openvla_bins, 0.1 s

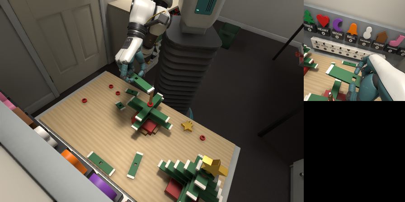R -55 -72 517, 18 82 55, -67 51 -54, 13, tips 18 27 107, 18 65 108, 7 45 63, -10 43 56, -22 42 51. Base. Camera 637, 11 -63 -77

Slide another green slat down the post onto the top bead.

142 130 132 130 125 122 0 128 128 128 128 128 128 128 128 128 128 128 128 128 128 128 128 128 128
